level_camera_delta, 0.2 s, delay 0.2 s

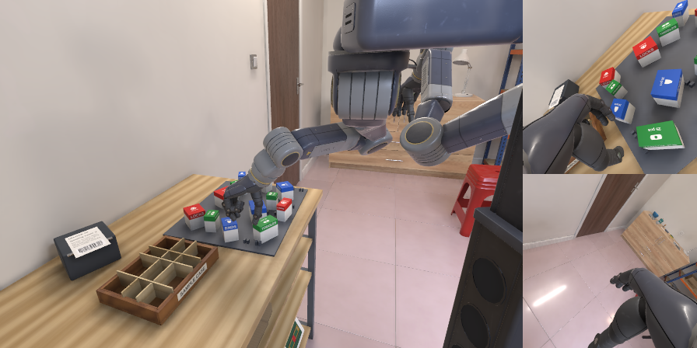R 463 201 972, 0 100 0, 2 0 100, 96, tips 15 -12 123, 21 106 124, 4 106 125, -13 107 122, -28 104 102. L -62 383 665, -3 100 -1, 87 2 -49, 44, tips 15 -17 124, 24 -76 125, 6 -76 125, -10 -40 66, -21 -39 59. Base. Camera 1259, -2 37 93, 100 5 0

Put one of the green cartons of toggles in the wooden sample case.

R500500500500500500500 L551513540500542496500t500500500m500500500r500500500l500500499 B500500500
